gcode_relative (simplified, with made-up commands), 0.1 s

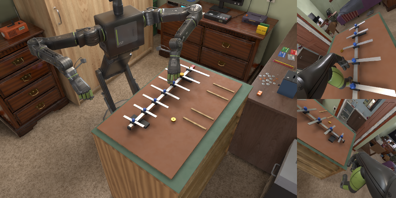R 351 -419 1013, 0 0 -100, 97 26 0, 15, tips 18 26 107, 17 68 107, 6 43 74, -10 40 66, -21 39 60. L 471 83 982, 0 0 -100, -74 67 0, 28, tips 15 -25 124, 24 -68 125, 7 -69 125, -10 -41 65, -21 -39 60. Base. Camera 1346 -650 1926, -60 39 -70, 56 83 -3

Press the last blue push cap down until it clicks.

T1 G91 G1 X0.0 Y0.0 Z0.0 A0.0 B0.0 C0.0 S15.2
T2 G91 G1 X-3.2 Y9.8 Z-3.4 A0.0 B0.0 C0.0 S28.7
